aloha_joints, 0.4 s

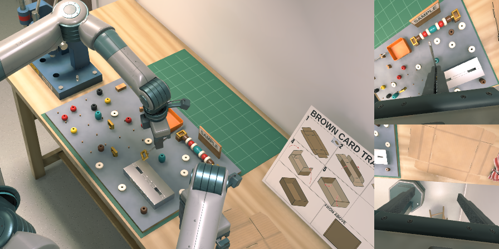R joints 111 74 -88 116 -74 108 -135, 463 -440 272, 0 0 -100, 0 -100 0, 128. L joints 102 11 -104 94 -88 83 67, 615 -3 121, 13 11 -99, -25 -96 -14, 3. Torso joints 673. Base. Camera -8 -986 1480, 40 54 -74, 84 -54 5
[1.773, 0.195, -1.814, 1.644, -1.538, 1.442, 1.165, 0.03, 1.946, 1.283, -1.533, 2.025, -1.293, 1.877, -2.355, 1.00, 0.673, 0.000, 0.000, 0.000]

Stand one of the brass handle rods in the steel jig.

[1.817, -0.049, -1.821, 1.605, -1.624, 1.491, 1.692, 0.00, 1.946, 1.282, -1.533, 2.025, -1.293, 1.877, -2.353, 1.00, 0.673, 0.000, 0.000, 0.000]
